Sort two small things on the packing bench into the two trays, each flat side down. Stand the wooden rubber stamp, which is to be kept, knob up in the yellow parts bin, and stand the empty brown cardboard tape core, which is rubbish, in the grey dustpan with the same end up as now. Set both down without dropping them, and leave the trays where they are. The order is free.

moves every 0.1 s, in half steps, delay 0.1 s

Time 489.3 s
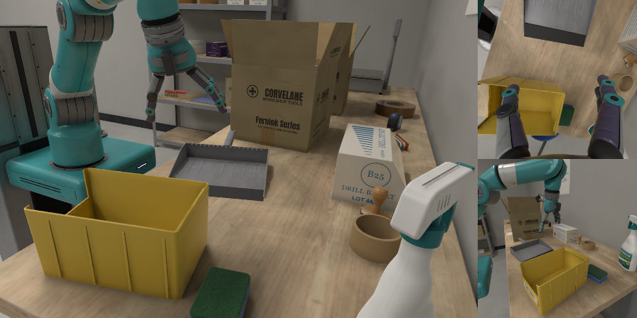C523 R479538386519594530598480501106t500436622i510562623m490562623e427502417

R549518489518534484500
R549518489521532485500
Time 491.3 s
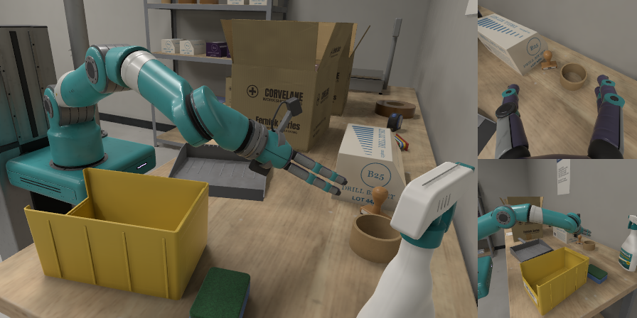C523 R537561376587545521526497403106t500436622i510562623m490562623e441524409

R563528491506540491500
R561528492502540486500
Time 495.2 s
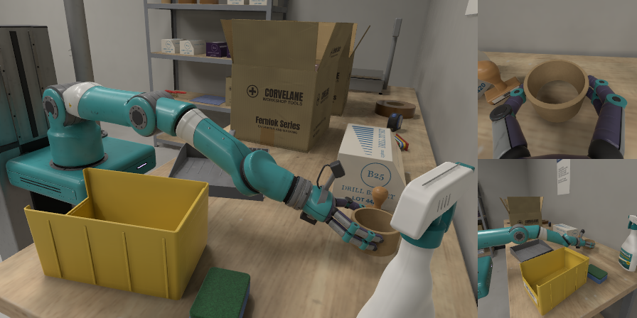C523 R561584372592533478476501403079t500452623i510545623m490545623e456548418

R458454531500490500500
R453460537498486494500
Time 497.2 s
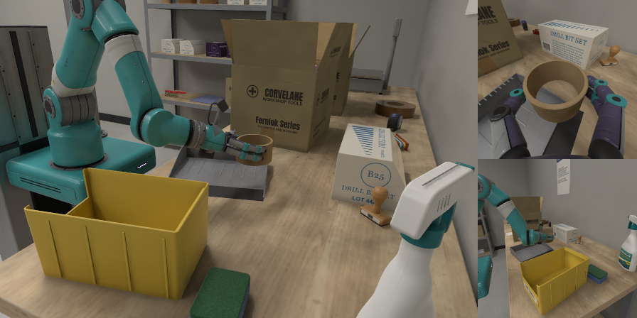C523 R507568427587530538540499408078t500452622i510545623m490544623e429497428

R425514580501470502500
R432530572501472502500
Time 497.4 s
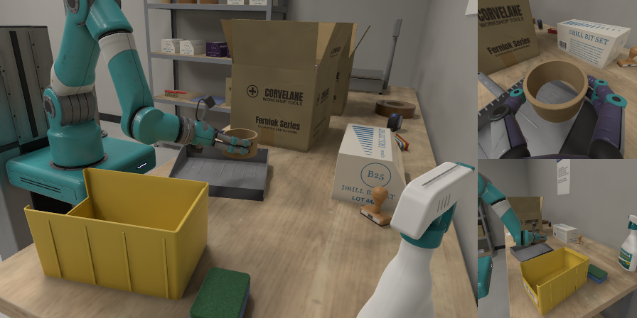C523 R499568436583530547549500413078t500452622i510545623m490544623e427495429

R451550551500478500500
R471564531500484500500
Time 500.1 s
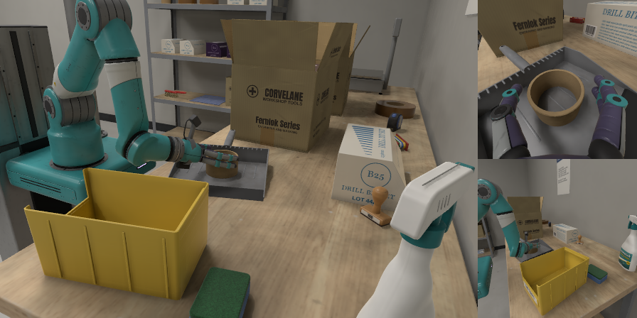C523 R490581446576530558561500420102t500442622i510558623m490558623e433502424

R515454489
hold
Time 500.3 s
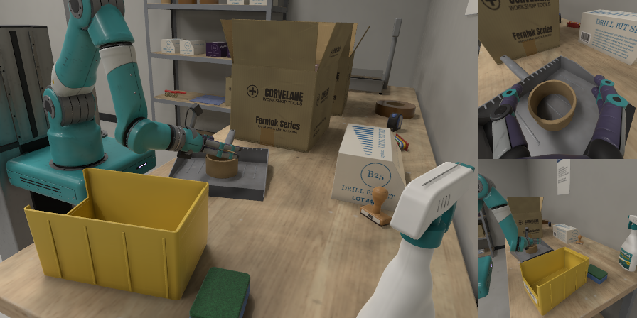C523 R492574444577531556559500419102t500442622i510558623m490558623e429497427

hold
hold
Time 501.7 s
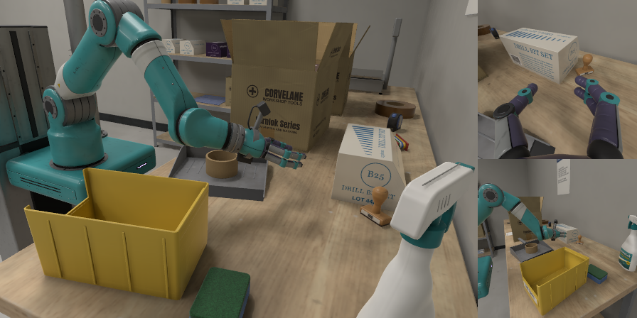C523 R533567410594530518519501402051t500465622i510531623m490531623e438504427

R595498448499528498500t500503500i500499500m500499500
R598502458497528500500
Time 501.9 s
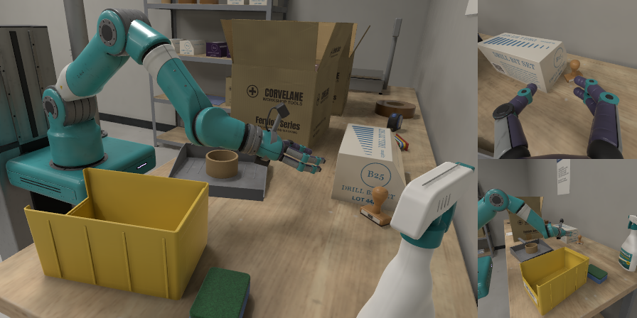C523 R543566404595530510510501400051t500464622i510529623m490529623e442509426

R596506469498528501500t500501500i500499500m500500501
R589508479500524500500t500505499i500496499m500496499
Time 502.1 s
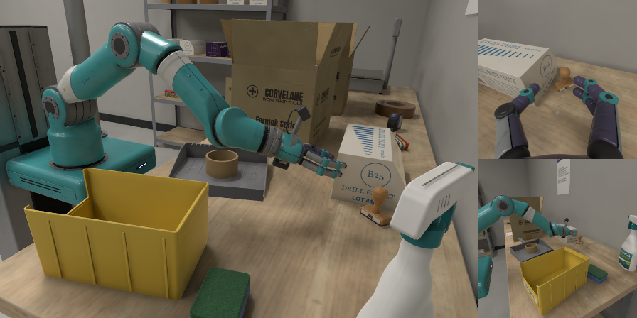C523 R553566400595530501501500400048t500467622i510529623m490529623e447515426

R571508488499518498500t500502500i500501500m500501500
R551508492499514498500i500502500m500501500
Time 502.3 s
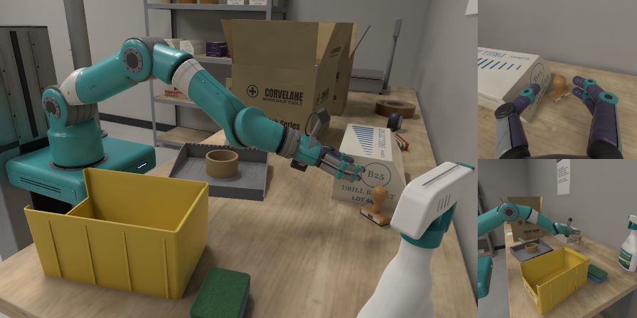C523 R561567398595531494493500400044t500469622i510527623m490528623e452521427

R528504494
Ri500501500
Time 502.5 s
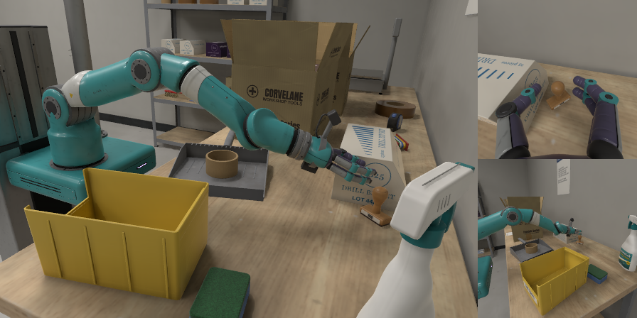C523 R566568397595530490489500401045t500469622i510529623m490529623e455527428

hold
hold
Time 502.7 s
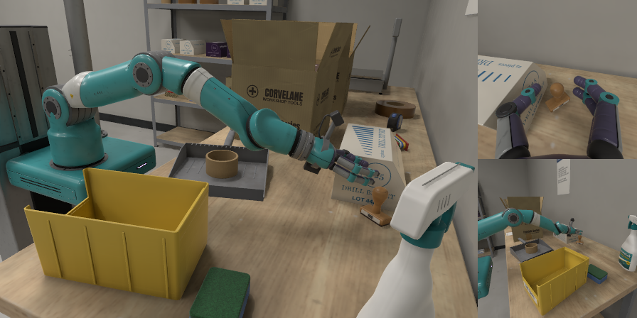C523 R566568397595530489489500401046t500469622i510530623m490529623e456529428

R516522501
R529544499t500504500i500497500m500497500
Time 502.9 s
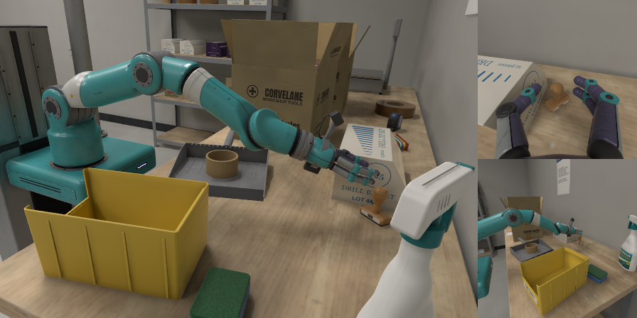C523 R566568397595530489489500401046t500469622i510530623m490529623e456529428

R533552498t500502500i500498500m500498500
R529544496t500504500i500497500m500496500
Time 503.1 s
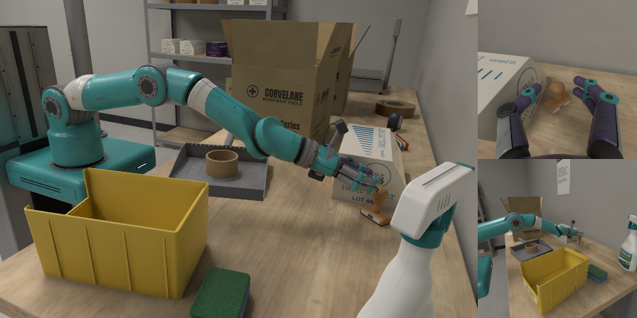C523 R570574397595530489489500401043t500471622i510529623m490528623e458535428

R520532497t500501500i500499500m500499500
R515522497t500499500m500501500
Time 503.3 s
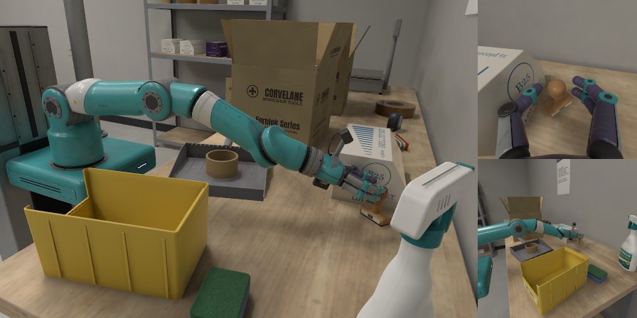C523 R572578396595530489489500401041t500472622i510528623m490527623e460542428

R508512497t500499500m500501500
R506510498
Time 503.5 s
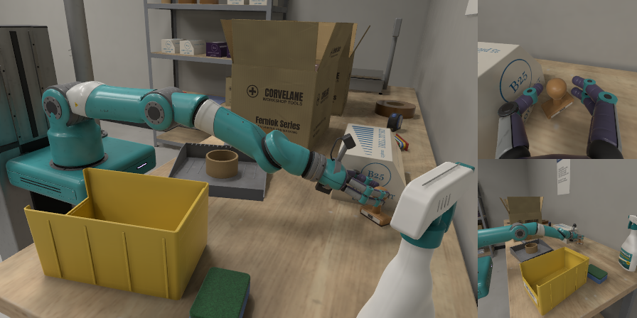C523 R574580396595530489489500401041t500472622i510527623m490527623e460548428

hold
hold
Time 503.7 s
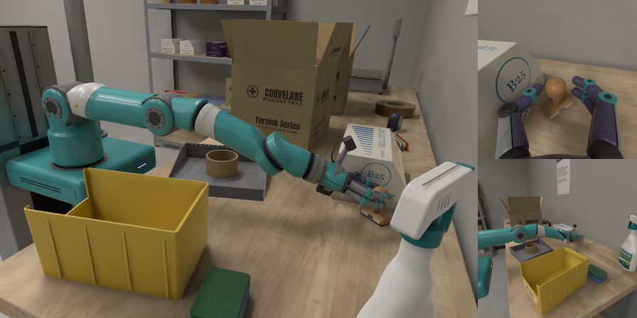C523 R574581396595530489489500401041t500472622i510527623m490527623e461551428

hold
hold
Rt500504500i500496500m500496500
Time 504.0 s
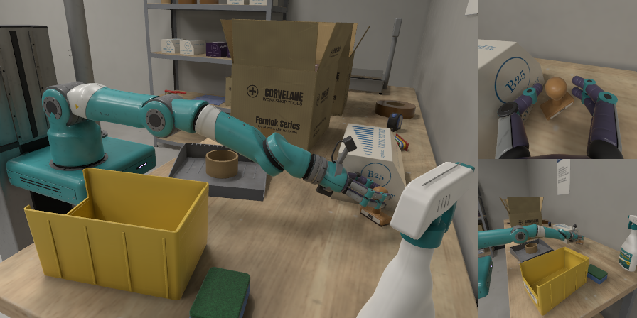C523 R574581396595530489489500401041t500472622i510527623m490527623e461552428

Rt500505500i500495500m500495500
Rt500505500i500495500m500495500
Rt500505500i500495500m500495500
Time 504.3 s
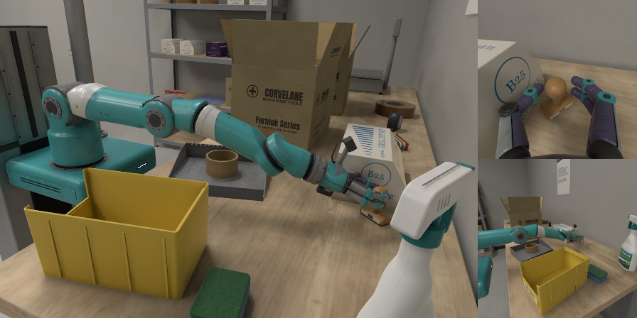C523 R574581396595530489489500401036t500474622i510525623m490525623e461552428

Rt500505500i500495500m500495500
Rt500505500i500495500m500495500
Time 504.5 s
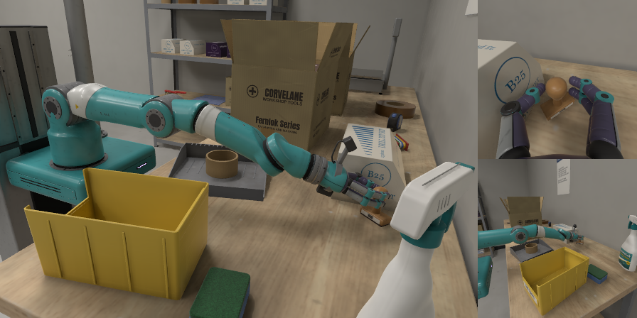C523 R574581396595530489489500401031t500477622i510522623m490522623e461552428

Rt500505500i500495500m500495500
Rt500501500i500499500m500499500
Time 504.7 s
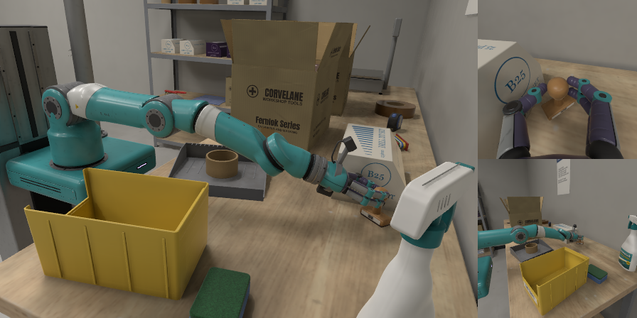C523 R574581396595530489489500401026t500479622i510520623m490520623e461552428

Rt500505498i500497499m500496499
Rt500510497i500494498m500493498
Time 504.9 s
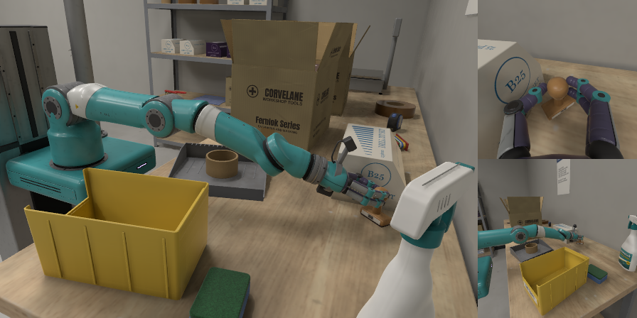C523 R574581396595530489489500401026t500479623i510519624m490520624e461552428

R499498498t500513495i500491497m500491497
R494486499t500512496m500491497
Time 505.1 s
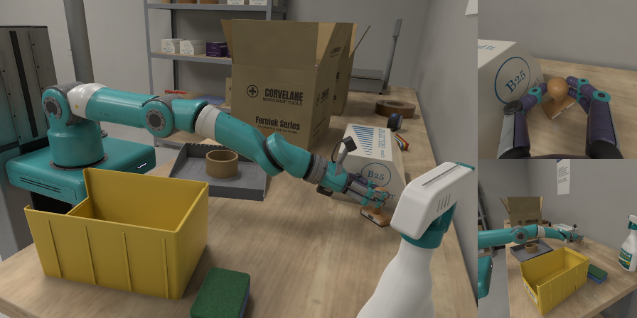C523 R574581396595530489489500401025t500480622i510519623m490519624e461552428

R487468499t500512496i500490497m500490497
R470440497
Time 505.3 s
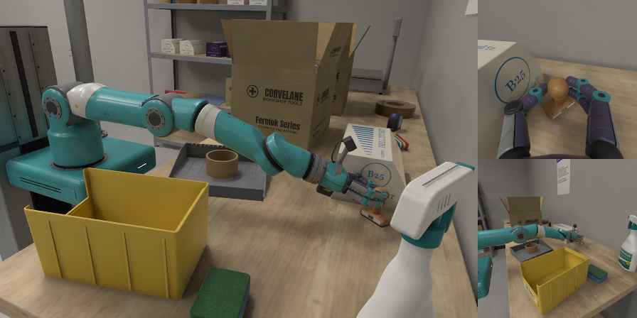C523 R574580396595530489489500401023t500481622i510518623m490519623e461550427

R451422494i500491497
R436426487
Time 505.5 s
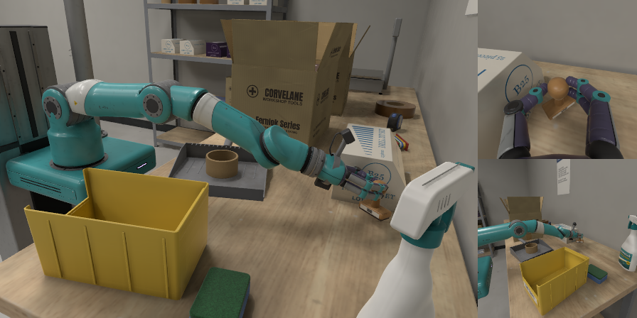C523 R572575396595530489489500401023t500481622i510518623m490519623e459541427

R434446484501502502500
R455472486
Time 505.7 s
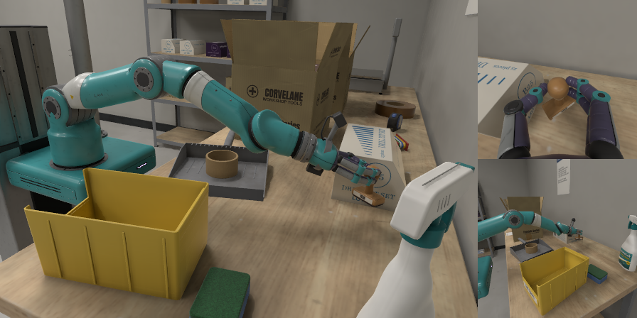C523 R565566395595530489489500401023t500481622i510518623m490519623e455528427

hold
hold
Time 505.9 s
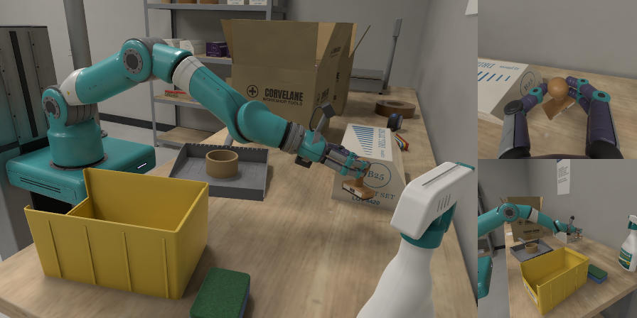C523 R560563393595530488487500401023t500481622i510518623m490519623e452521427

hold
R468490486
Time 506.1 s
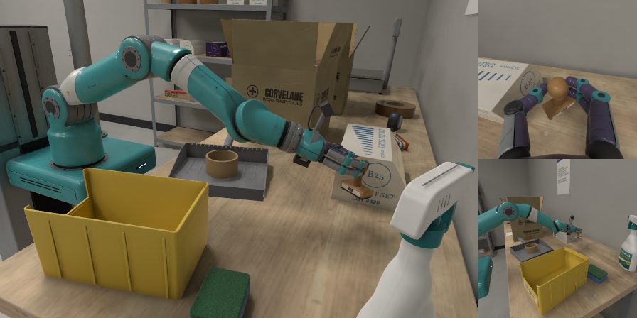C523 R560563393595530488488500401023t500481622i510518623m490519623e452521427

R433478472
R408470463500502500500
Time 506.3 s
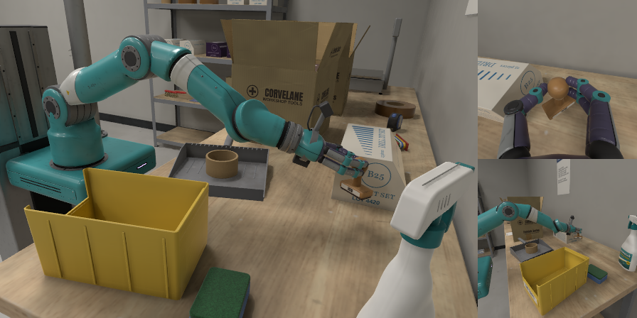C523 R558563392595530488488500401023t500481622i510518623m490519623e450519427

R402470460500502500500
R399470460500502500500
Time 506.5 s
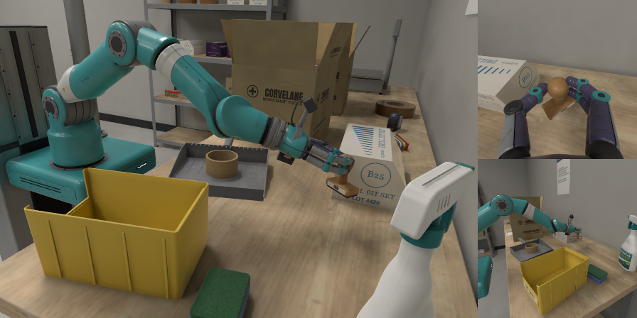C523 R548560389595530488487500401023t500481622i510518623m490519623e445512425

R399468460500502500500
R399470460
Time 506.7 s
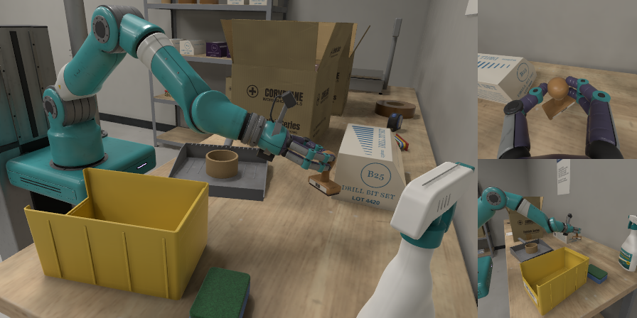C523 R538557385595530487486500401023t500481622i510518623m490519623e438506424

R399470460500502500500
R398470458
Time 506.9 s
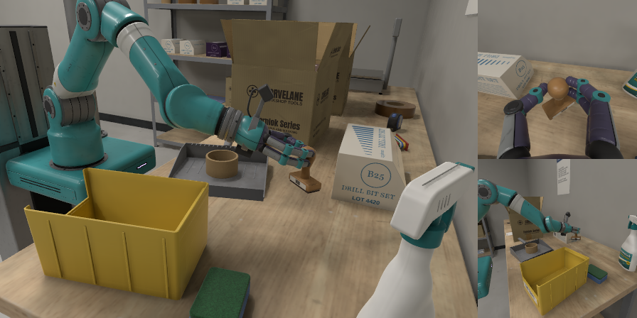C523 R528553381594530486485500401023t500481622i510518623m490519623e432501424

R398468458501502502500
R401470459
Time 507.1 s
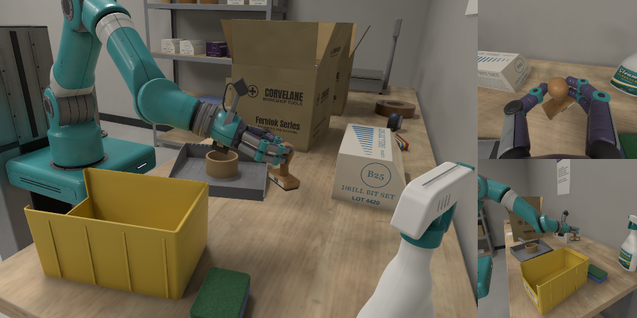C523 R517550377594529485485500401023t500481622i510518623m490519623e425497423

R401470459498502501500
R399470457
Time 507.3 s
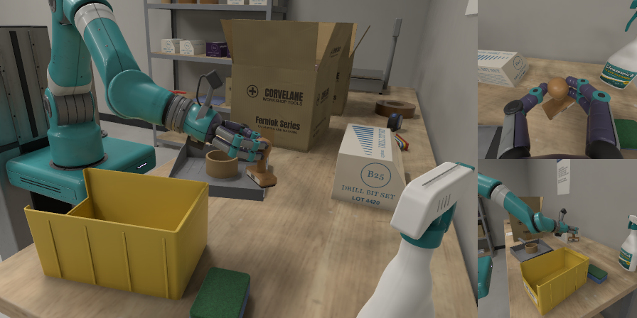C523 R507547373594530485484500401023t500481622i510518623m490519623e419494424

R398468458500502500500
R398470458
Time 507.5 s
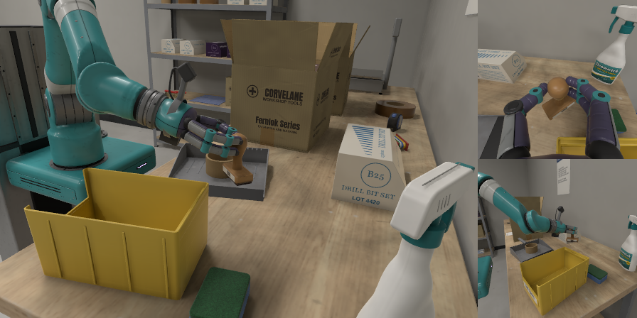C523 R497544369594530484483500401023t500481622i510518623m490519623e414491424

R399476460501502502500
R404500461
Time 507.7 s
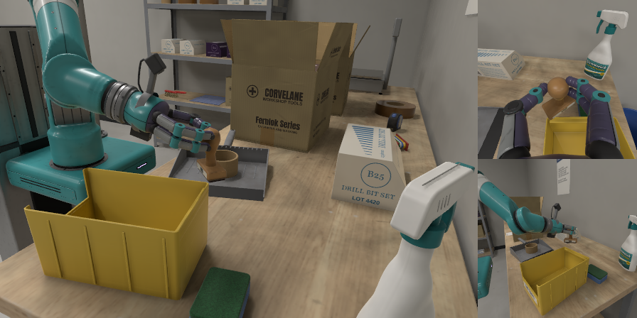C523 R486541365594530483482500402023t500481622i510518623m490519623e408490424

R417530464500502500500
R445568476500502500500
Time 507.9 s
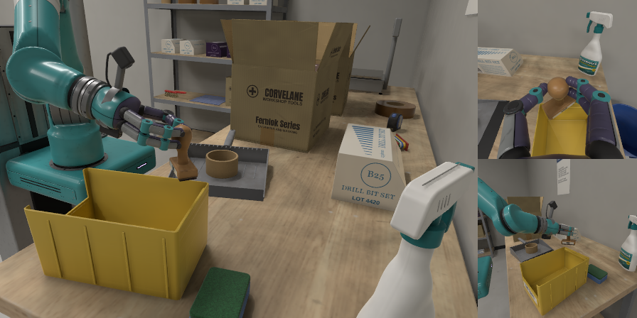C523 R476540361594530483482500402023t500481622i510518623m490519623e404489423

R475596489
R494604499501502502500
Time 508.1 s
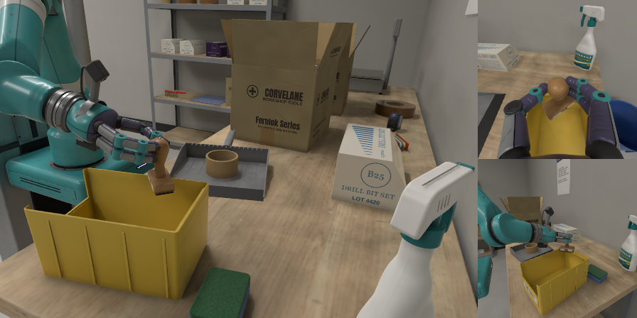C523 R470546358594530482481500402023t500481622i510518623m490519623e403491420

R500600500
R500588500
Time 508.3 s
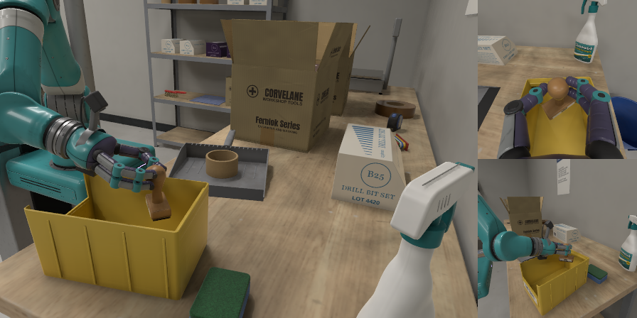C523 R469557358594530482481500402023t500481622i510518623m490519623e404495414

R500578500
R500564500
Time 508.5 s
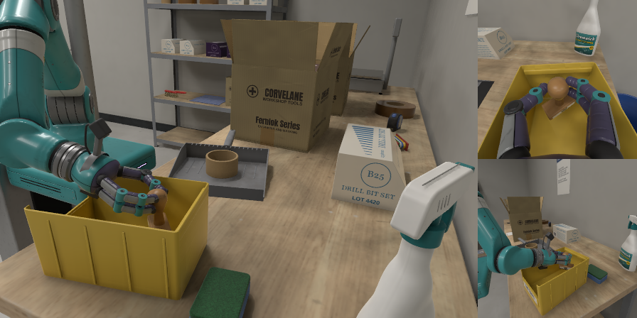C523 R469567358593530481480500402023t500481622i510518623m490519623e405499409

R500552500
R500538500
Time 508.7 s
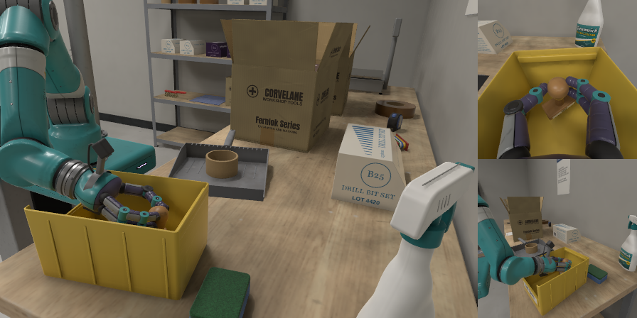C523 R469574358593530481480500402023t500481622i510518623m490519623e406503405

R500528500
R500516500
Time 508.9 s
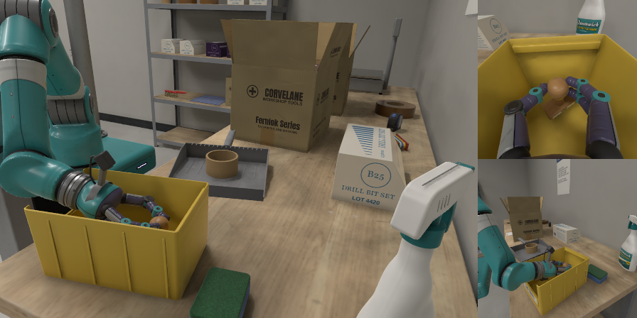C523 R469578358593530481480500402023t500481622i510518623m490519623e407505403

hold
hold
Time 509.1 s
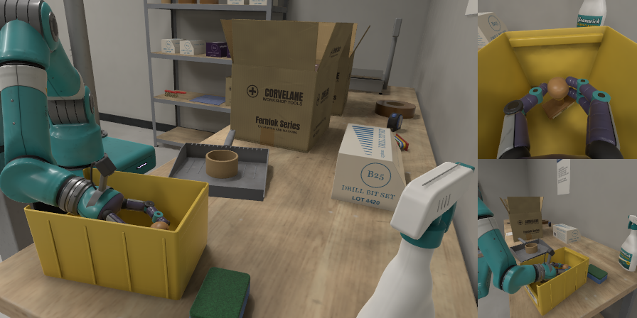C523 R469580358593530481480500402023t500481622i510518623m490519623e407507402

Rt500509497i500493498m500492497
Rt500503499i500498499m500497499
Rt500499500i500501500m500501500
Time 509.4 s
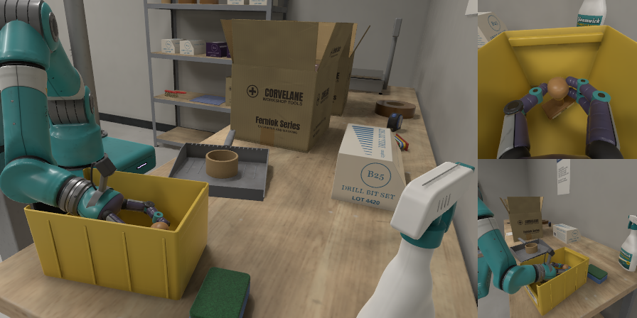C523 R469580358593530481480500402024t500481622i510518623m490519623e407507402

Rt500498500i500502500m500502500
Rt500497500i500503500m500503500
Rt500496500i500504500m500504500
Rt500491500i500509500m500509500
